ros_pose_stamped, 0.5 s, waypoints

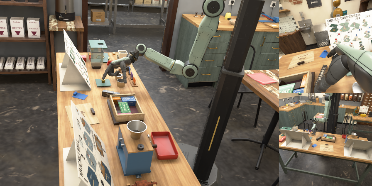R 551 225 110, -12 69 -71, 99 16 0, 82, tips 19 -13 147, 19 125 148, 8 52 89, -13 48 80. Base. Camera 17 1594 883, 22 -84 -50, -94 -31 11
pose: {position: {x: 0.5506, y: 0.2249, z: 0.1104}, orientation: {x: -0.599, y: -0.706, z: -0.243, w: 0.290}}
gripper: {position: 0.0822}
thumb: {thumb_x: 0.0189, thumb_y: -0.0128, thumb_z: 0.1475}
index: {index_x: 0.0194, index_y: 0.1251, index_z: 0.1482}
middle: {middle_x: 0.0080, middle_y: 0.0520, middle_z: 0.0894}
ring: {ring_x: -0.0134, ring_y: 0.0484, ring_z: 0.0797}
base: {forward: 0.0000, left: 0.0000, turn_left: 0.000}

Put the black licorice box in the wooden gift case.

pose: {position: {x: 0.5566, y: 0.2178, z: 0.0909}, orientation: {x: -0.610, y: -0.694, z: -0.251, w: 0.289}}
gripper: {position: 0.0824}
thumb: {thumb_x: 0.0191, thumb_y: -0.0130, thumb_z: 0.1478}
index: {index_x: 0.0194, index_y: 0.1252, index_z: 0.1482}
middle: {middle_x: 0.0080, middle_y: 0.0520, middle_z: 0.0895}
ring: {ring_x: -0.0133, ring_y: 0.0484, ring_z: 0.0796}
base: {forward: 0.0001, left: 0.0000, turn_left: 0.000}
